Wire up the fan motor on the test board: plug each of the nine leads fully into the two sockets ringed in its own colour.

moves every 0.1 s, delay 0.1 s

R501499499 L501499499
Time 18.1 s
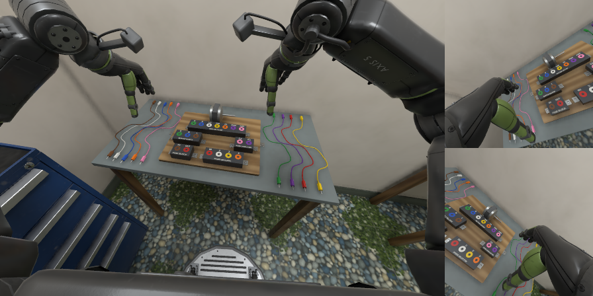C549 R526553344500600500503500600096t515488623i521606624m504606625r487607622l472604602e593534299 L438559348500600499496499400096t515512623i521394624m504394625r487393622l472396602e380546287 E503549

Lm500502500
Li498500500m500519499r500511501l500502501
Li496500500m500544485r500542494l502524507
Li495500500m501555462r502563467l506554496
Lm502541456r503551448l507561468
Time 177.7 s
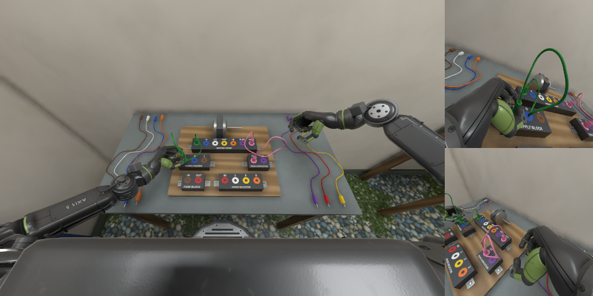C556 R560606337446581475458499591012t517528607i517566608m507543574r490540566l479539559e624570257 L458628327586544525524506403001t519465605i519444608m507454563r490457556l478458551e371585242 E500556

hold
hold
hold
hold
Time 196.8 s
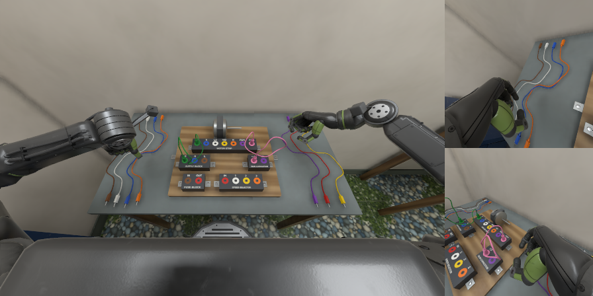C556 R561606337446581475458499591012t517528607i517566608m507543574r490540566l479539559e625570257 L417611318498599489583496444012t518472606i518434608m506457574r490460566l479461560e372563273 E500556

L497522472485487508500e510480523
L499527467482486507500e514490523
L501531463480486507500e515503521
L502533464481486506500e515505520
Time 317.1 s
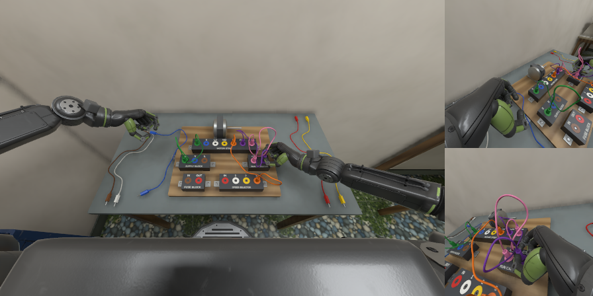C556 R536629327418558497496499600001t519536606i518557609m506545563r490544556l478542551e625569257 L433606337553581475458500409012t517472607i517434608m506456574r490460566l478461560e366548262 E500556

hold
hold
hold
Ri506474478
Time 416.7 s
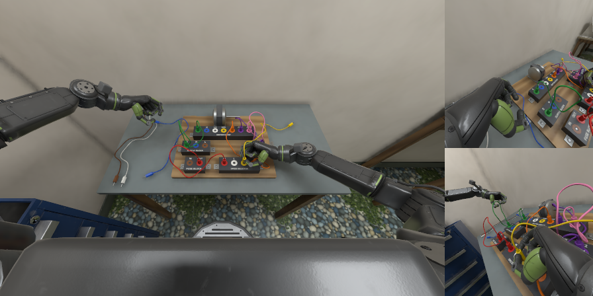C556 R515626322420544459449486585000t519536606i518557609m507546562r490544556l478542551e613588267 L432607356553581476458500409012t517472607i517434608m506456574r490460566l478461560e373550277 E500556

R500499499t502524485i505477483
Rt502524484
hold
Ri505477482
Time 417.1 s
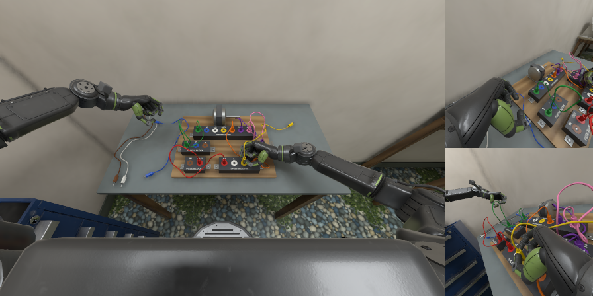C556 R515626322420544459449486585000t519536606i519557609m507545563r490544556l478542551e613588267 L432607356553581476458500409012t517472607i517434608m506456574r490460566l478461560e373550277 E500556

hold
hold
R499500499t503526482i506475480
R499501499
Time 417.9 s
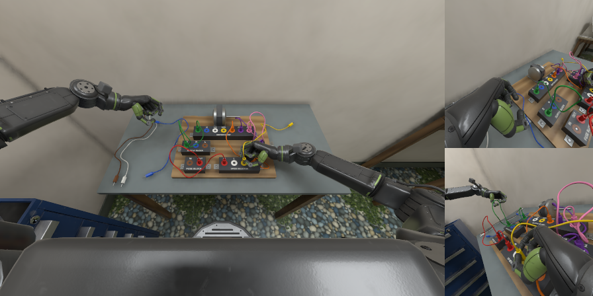C556 R515627322421546460449486585000t519537606i518557609m507545563r490544556l478542551e613588267 L432607356553581476458500409012t517472607i517434608m506456574r490460566l478461560e373550277 E500556

R501503499503500495500
hold
R500499499498500503500
hold
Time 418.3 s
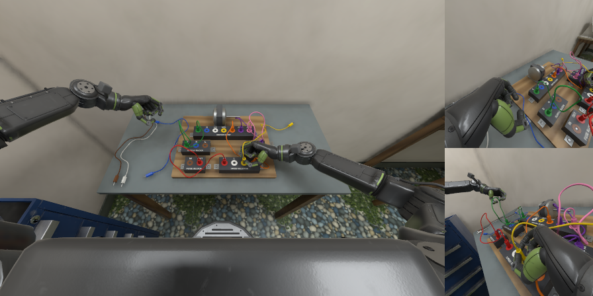C556 R515628323423551461448486585000t519537606i518557609m507545563r490544556l478542551e614586268 L432607357553581476458500409012t517472607i517434608m506456574r490460566l478461560e374550278 E500556

hold
hold
hold
hold
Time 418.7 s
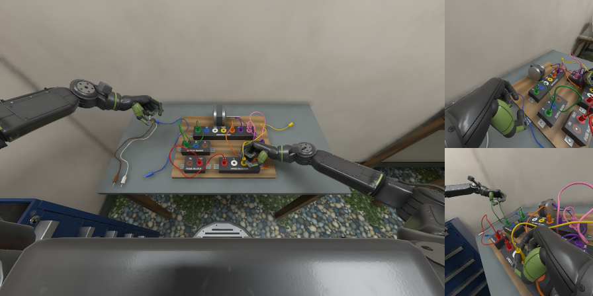C556 R515627322422548460449486585000t519537606i518557609m507545563r490544556l478542551e613587267 L432607356553581476458500409012t517472607i517434608m506456574r490460566l478461560e373550277 E500556

hold
hold
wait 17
R502503499501499498500
R503505499503499494500
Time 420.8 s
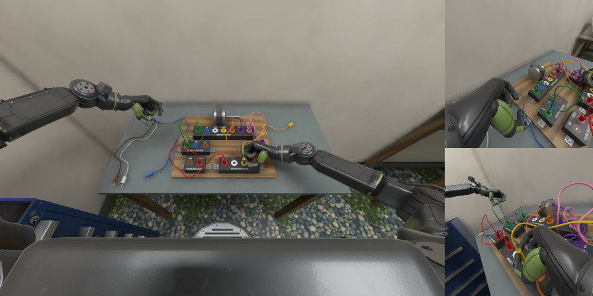C556 R515627322422548460449486585000t519537606i518557609m507545563r490544556l478542551e613587267 L432607356553581476458500409012t517472607i517434608m506456574r490460566l478461560e373550277 E500556

R503507499504499492500
R504507500504500493500
hold
R503504499501500498500
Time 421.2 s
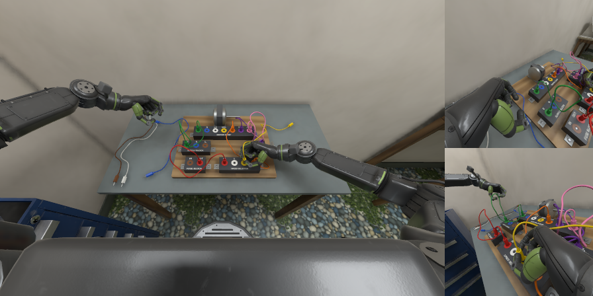C556 R516629323427557463447486584000t520537606i518558609m507545563r490544556l478542551e615584269 L432607357553581476458500409012t517472607i517434608m506456574r490460566l478461560e374550278 E500556

hold
hold
R501499499500500500500
hold
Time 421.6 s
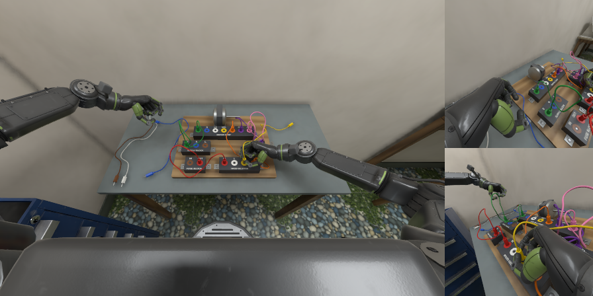C556 R516629323427558464447486584000t520537606i518558609m507545563r490544556l478542551e615584269 L432607357553581476458500409012t517472607i517434608m506456574r490460566l478461560e374550278 E500556

hold
hold
R501499499
hold
hold
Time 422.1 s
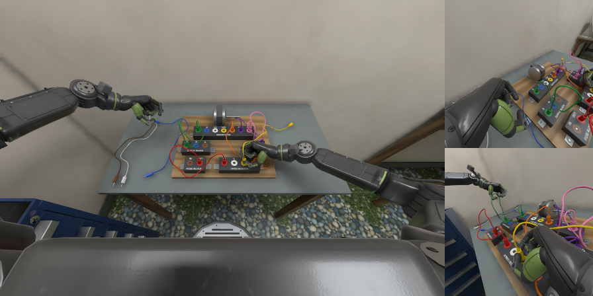C556 R515629323427558464447486584000t520537606i518558609m507545563r490544556l478542551e615584269 L432607356553581476458500409012t517472607i517434608m506456574r490460566l478461560e373550277 E500556

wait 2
Rt501522485i505477483m500500501r500499501l500500501
Rt500511493i503488492m500499505r499500503l500500503
Rt498498500i500502498m500498508r500498508l501498507
R500499499t498493502i499506499m500500506r500497508l501498505
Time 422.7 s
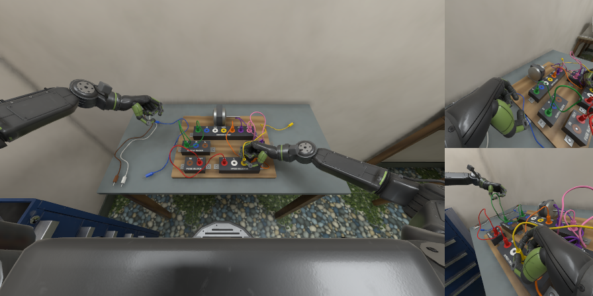C556 R515629323427558464447486584000t520536606i521557609m507544566r490543558l478541553e615584269 L432607356553581476458500409012t517472607i517434608m506456574r490460566l478461560e373550277 E500556

Rt497493502i497507499m499500506r500498506l500499503
Rt498494502i498506500m499500504r500499503l500500502
Rt498497499i499502500r500500502l500500503
Ri500499500l501500503
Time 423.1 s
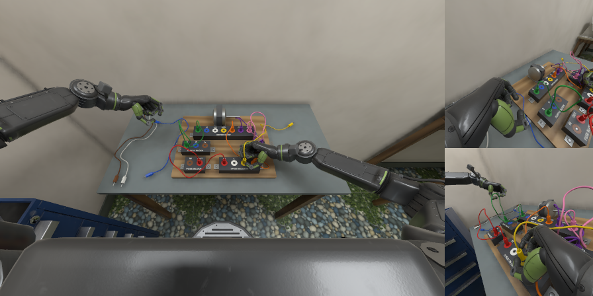C556 R515629322427558464447486584010t517529608i518565608m506543573r490540565l478540558e615583269 L432607356553581476458500409012t517472607i517434608m506456574r490460566l478461560e373550277 E500556

R501500499500500500500t499500498l501499503
R503501500499500498500t500500499
R503497500497499495500
R501490499496498492500t501501499
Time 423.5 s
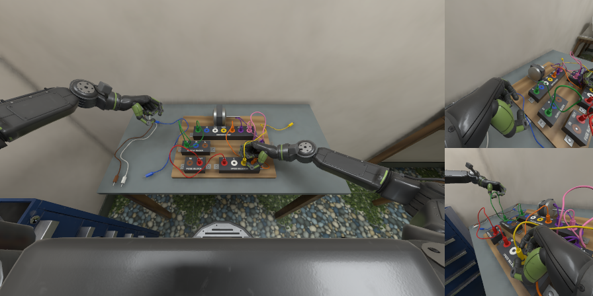C556 R516629323429560463447489584010t517528606i518564608m506543574r490540566l479539561e615583269 L432607356553581476458500409012t517472607i517434608m506456574r490460566l478461560e373550277 E500556

R500487500496498491500l500500499
R500488500497498493500t501502500
R500492499498499496500t500501501
hold
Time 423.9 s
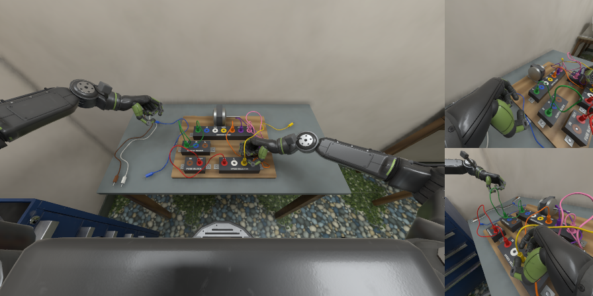C556 R516624323437565458444499583009t518530606i518564608m506543574r490540566l479539560e616575274 L432607356553581475458500409012t517472607i517434608m506456574r490460566l478461560e373550277 E500556

hold
hold
hold
Rt500505500i500495500
hold
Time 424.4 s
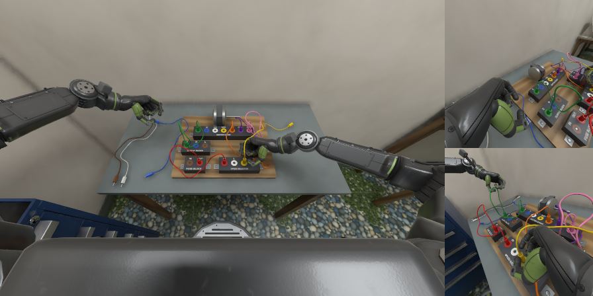C556 R516624322438565457444500583009t517530606i518564608m506543574r490540566l479539560e616574275 L432607356553581476458500409012t517472607i517434608m506456574r490460566l478461560e373550277 E500556

Ri500495500
Rt500502500i501495500
Ri501495500
Rt500498500i501495500
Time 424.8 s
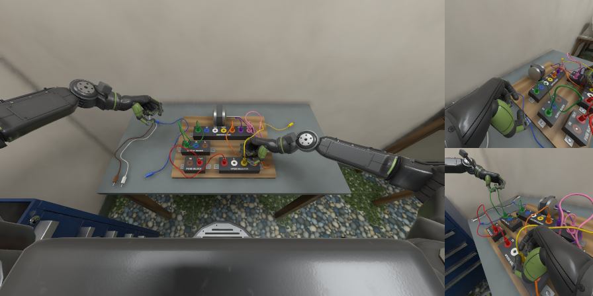C556 R516624322437565457444500583001t517535606i518559608m506543574r490540566l479539560e616574275 L432607356553581476458500409012t517472607i517434608m506456574r490460566l478461560e373550277 E500556

Rt500496500i500495500
Ri500495500
Ri500495499
Rt500502499i500498498
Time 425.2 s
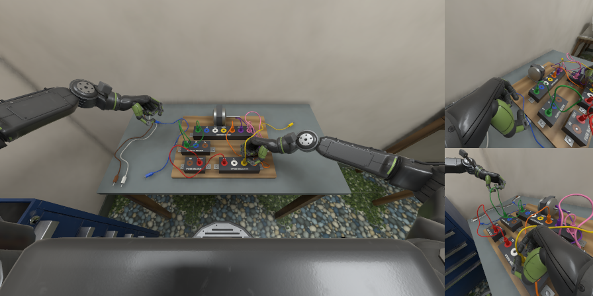C556 R516624322437565457444500583001t517532606i519553609m506543574r490540566l479539560e616574275 L432607356553581476458500409012t517472607i517434608m506456574r490460566l478461560e373550277 E500556

Rt501511495i502491493m500501499r500500498l500501498
Rt503520489i504484487m500500497r500500497l501500497
Rt503522487i505481485r500500497l501500497
Rt502518490i504484488m500500497r500500497l501500497
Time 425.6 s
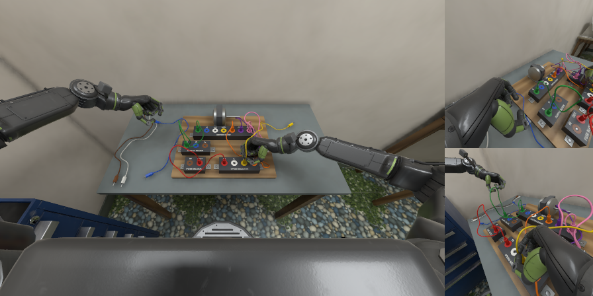C556 R516624322438565457444500583000t518536605i520550606m506543572r490540564l479539558e616574275 L432607356553581476458500409012t517472607i517434608m506456574r490460566l478461560e373550277 E500556

Rt501515492i503486490m500500497r500500497
R501500499t501512494i503488492m500500497r500500497l500500498
R501501499t500510496i502490494m500500497l500501498
R501503499t500507497i501493496m500501499r500501499
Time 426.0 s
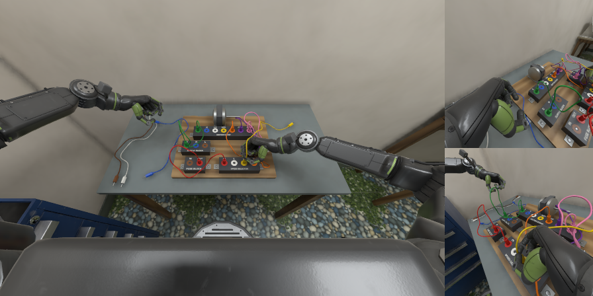C556 R516624322437565457444500583000t518537605i520550607m506543568r490540561l479539555e616574275 L432607356553581476458500409012t517472607i517434608m506456574r490460566l478461560e373550277 E500556

R501506499t500503499i501495498m500501501l500501500
R500508499i500496498m500500502r500501502l500500501
R501509499m500500503l500500502
R501511498
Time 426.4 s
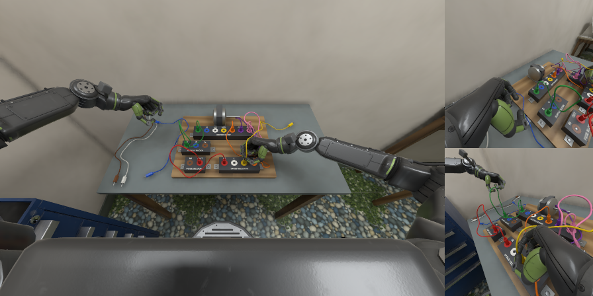C556 R516625323437565458444499583000t518536605i520550607m506544568r490541560l479540555e616575275 L432607356553581476458500409012t517472607i517434608m506456574r490460566l478461560e373550278 E500556

R501513497r500500501
R502514497
R502514497t500505499i501495498
R502515497
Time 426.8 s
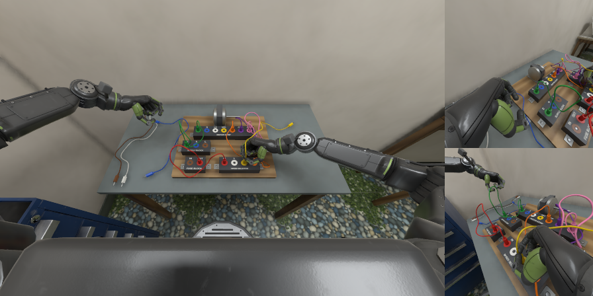C556 R516626324437565458444499583000t519536604i520550606m506544570r490541562l479540556e616576276 L432607357553581476458500409012t517472607i517434608m506456574r490460566l478461560e374551278 E500556

R503515497t500506499i501494498
R503516497t500507499i501493497
R503516497
R502499500500500500500t499508499i501492497m500500499r499500499
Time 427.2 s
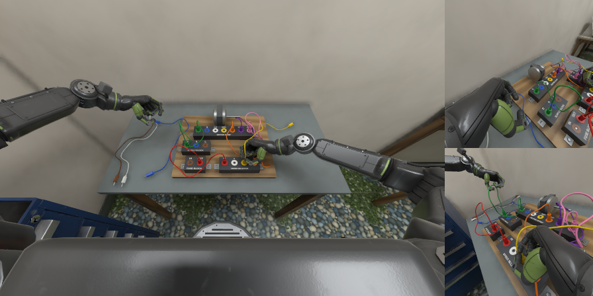C556 R516628324437565458444499583000t519536604i520550606m506544570r490541562l479540556e615577276 L432607357553581476458500409012t517472607i517434608m506456574r490460566l478461560e374551278 E500556

hold
Rt500509497i502491495l500500499
Rt500508497i501492495
Rt500509496
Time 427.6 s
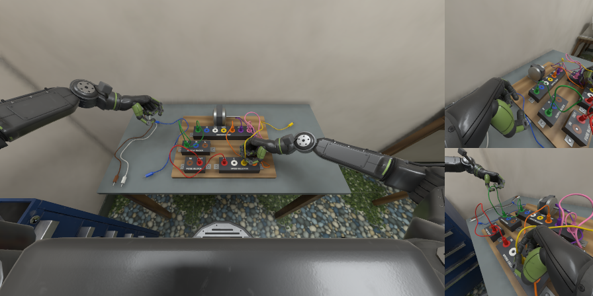C556 R515627324437565458444499583000t519536606i520550607m506544569r490541562l478540556e615576275 L432607357553581476458500409012t517472607i517434608m506456574r490460566l478461560e373550277 E500556

Ri502491494
Rt500510496i502490494m500500499
R501499499500500500500t500511495i502490493
Ri502489493
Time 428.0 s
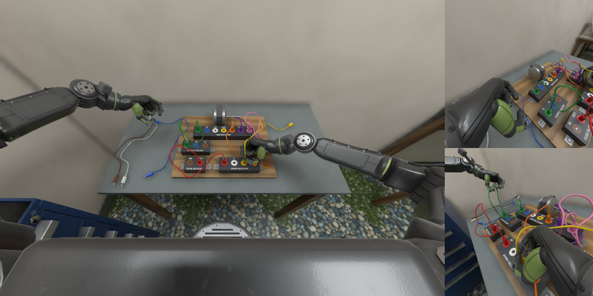C556 R516627324437565458444499583000t519536605i519550607m506544569r490541561l478540555e615576275 L432607357553581476458500409012t517472607i517434608m506456574r490460566l478461560e374550278 E500556

Ri502490493r500500499
Rt500507497i502493495
R500499499t499504499i500495497m500500501r501500500
Rr500500501l501500501
Ri501495497m500500502r500500502
Rt499505498
Rt500506498i502494496m500500501
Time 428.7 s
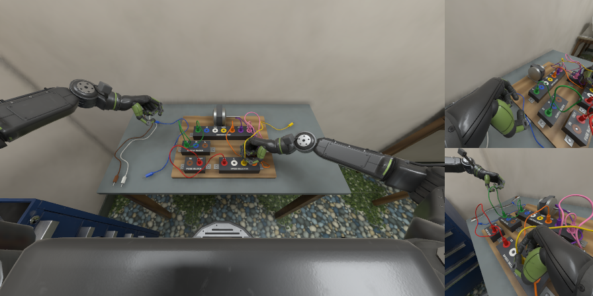C556 R515626324437565458444499583000t518536606i519550608m506544570r490541562l479540556e615576275 L432607356553581476458500409012t517472607i517434608m506456574r490460566l478461560e373550277 E500556

Rt500504498i501497497m500500501l500500501 L500495499
Rt499498500i499505499m500500502r500500502l500500502 L500490499
Rt499493501i496512500m500500504 L501483499
Rt499491502i498515500r500500502l500500502 L501476499
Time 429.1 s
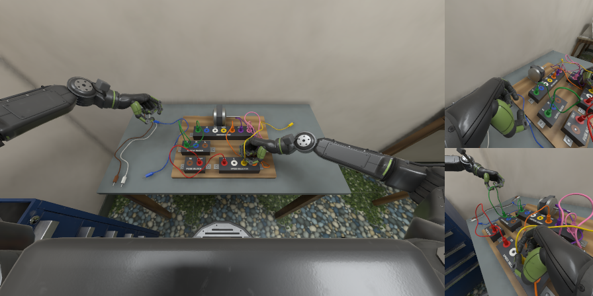C556 R516626323437565458444499583000t518535606i520553607m506544571r490541564l479540557e615576275 L432604356553581476458500409012t517472607i517434608m506456574r490460566l478461560e373550277 E500556

R501499499t499492502i497511501r500500502 L500472498
Rt499497500i498505500l500499501 L500471498
R504493501t500500499l500499501 L500476499
R507484503 L500483499
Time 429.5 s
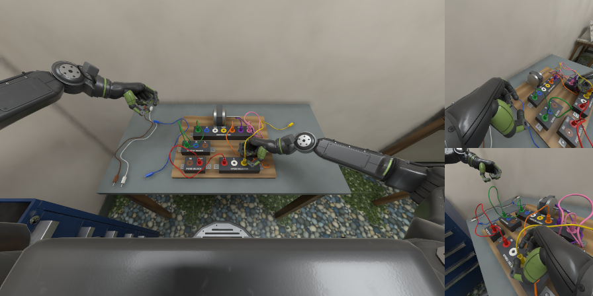C556 R516626323437565458444499583012t517527607i517566608m506544574r490541566l478539559e615576275 L432593356553581476458500409012t517472607i517434608m506456574r490460566l478461560e372546275 E500556

R514477504 L501490499
R523474504l501500500
R532477501
R538480498
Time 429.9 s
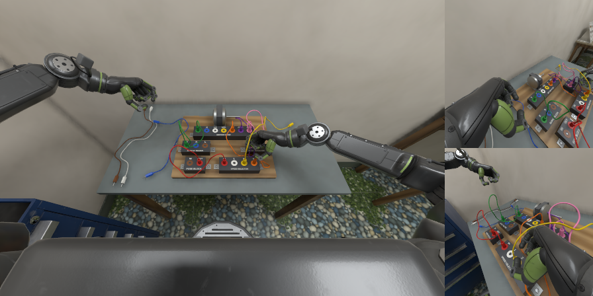C556 R524617325437566459444498583011t517528606i517566608m506544574r490541566l479539560e619572272 L432589356553581476458500409012t517472607i517434608m506456574r490460566l478461560e372545275 E500556

R539478495
R536472494
R531466495
R524464497
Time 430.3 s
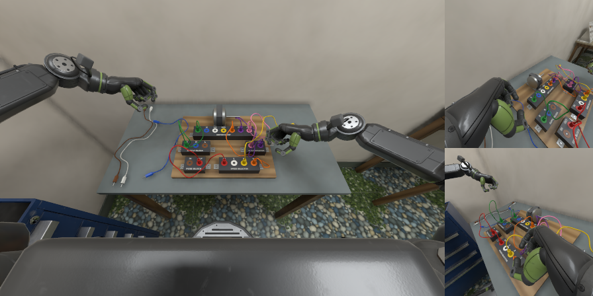C556 R540606324437566459444498583011t517528606i517566608m506544574r490541566l479539560e625564262 L432589356553581476458500409012t517472607i517434608m506456574r490460566l478461560e372545275 E500556

R518470498
R514479499
R510492499
R508502499
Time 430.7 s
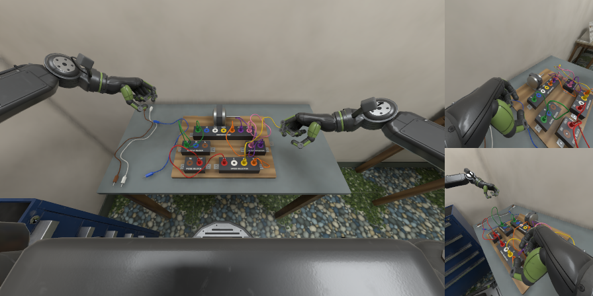C556 R548595324437566459444498583011t517528606i517566608m506544574r490541566l479539560e627558257 L432589356553581476458500409012t517472607i517434608m506456574r490460566l478461560e372545275 E500556

R505504499
hold
R500500499
hold
